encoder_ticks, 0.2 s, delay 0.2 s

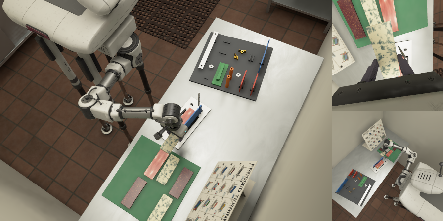R joints 85 103 -76 106 106 -100 -62, 640 -233 166, 1 -2 -100, -100 6 -1, 51. Torso joints 628. Base. Camera 964 -615 1416, -30 33 -89, 85 53 -9
3018,3224,1187,3258,3256,915,1338,51,628,0,0,2048

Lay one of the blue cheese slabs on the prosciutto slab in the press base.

3006,3265,1244,3407,3342,933,1541,50,627,0,0,2048
